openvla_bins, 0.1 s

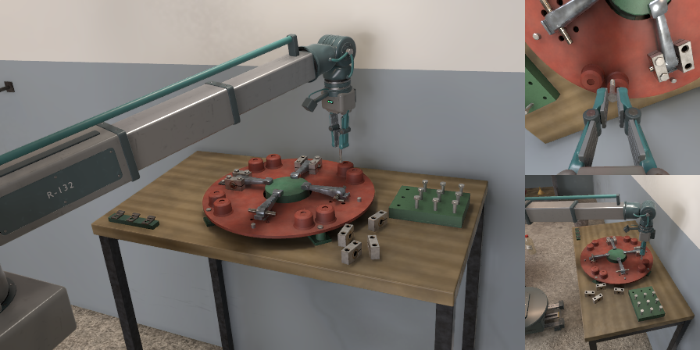R 194 -84 1407, 10 91 41, -62 -26 74, 12. Camera 1468, -9 -91 -41

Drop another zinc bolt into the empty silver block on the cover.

111 125 138 125 111 122 0
